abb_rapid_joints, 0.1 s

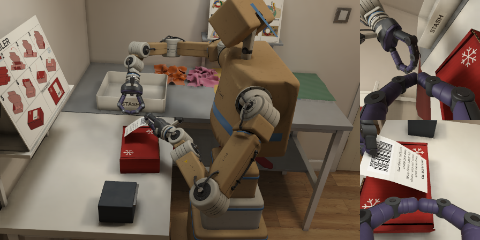R joints 80 36 -71 89 -59 19 145, 454 -72 942, 3 77 -64, 100 -1 4, 0, tips 0 -9 129, 0 4 130. L joints 43 42 -73 130 -2 -27 71, 378 -4 957, 50 -84 -19, -37 -2 -93, 0, tips 0 3 145, 0 -8 146. Torso joints 445. Base. Camera 352 1181 1680, -7 -85 -52, -100 5 6
T_ROB_R: MoveAbsJ [79.9,35.9,-71.4,89.1,-59.3,18.7,145.0], vmax, fine, tool0;
T_ROB_R: g_MoveTo 0.0;
T_ROB_R: Set_thumb [0.0,-9.3,129.4];
T_ROB_R: Set_index [0.0,4.3,129.8];
T_ROB_L: MoveAbsJ [42.8,42.0,-72.7,129.9,-2.1,-27.3,71.4], vmax, fine, tool0;
T_ROB_L: g_MoveTo 0.0;
T_ROB_L: Set_thumb [0.0,3.2,144.8];
T_ROB_L: Set_index [0.0,-7.9,145.8];
Set_torso [444.7];
Set_base [0.0,0.0,0.0];

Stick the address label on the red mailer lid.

T_ROB_R: MoveAbsJ [79.7,33.0,-71.5,88.3,-58.8,16.8,146.2], vmax, fine, tool0;
T_ROB_R: Set_thumb [0.0,-7.7,128.3];
T_ROB_R: Set_index [0.0,1.8,128.6];
T_ROB_L: MoveAbsJ [41.8,41.8,-72.9,129.0,-1.3,-26.5,70.2], vmax, fine, tool0;
T_ROB_L: Set_thumb [0.0,-10.2,137.3];
T_ROB_L: Set_index [0.0,14.3,133.7];
